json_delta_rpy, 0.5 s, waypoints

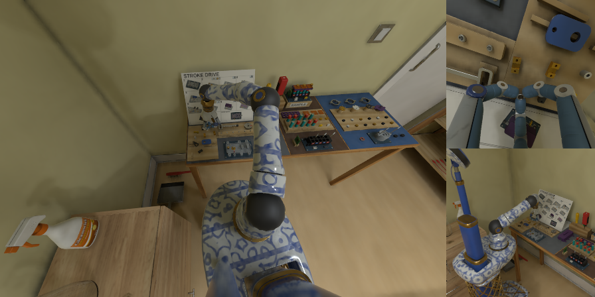R 621 58 21, 1 0 -100, 32 95 0, 8, tips 0 -12 132, 10 6 132, -11 6 132. Base. Head -14 57. Camera 8 134 728, 52 -13 -84, -25 -97 0

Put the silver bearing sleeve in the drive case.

{"arm": {"position": {"x": -134.3, "y": -73.5, "z": 22.0}, "rotation": {"roll": 0.1, "pitch": 0.0, "yaw": -11.8}, "grip": 0.00, "thumb": {"thumb_x": 0.0, "thumb_y": 2.3, "thumb_z": -0.9}, "index": {"index_x": -3.2, "index_y": -1.8, "index_z": -1.8}, "middle": {"middle_x": 3.5, "middle_y": -1.6, "middle_z": -1.9}}, "head": {"pan": -0.1, "tilt": 0.0}}
